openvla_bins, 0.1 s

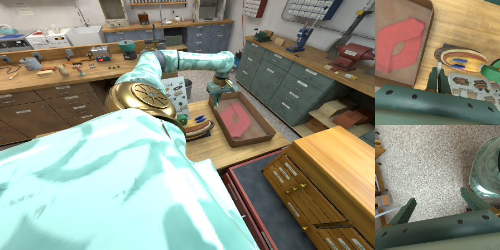R 105 798 293, -25 87 42, -25 -48 84, 110. L 152 -119 673, 0 66 75, -95 23 -21, 5. Base. Head 69 48. Camera 1483, 0 -66 -75

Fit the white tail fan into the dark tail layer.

128 128 128 128 128 128 255 127 130 130 128 128 128 0 128 128 128 128 128
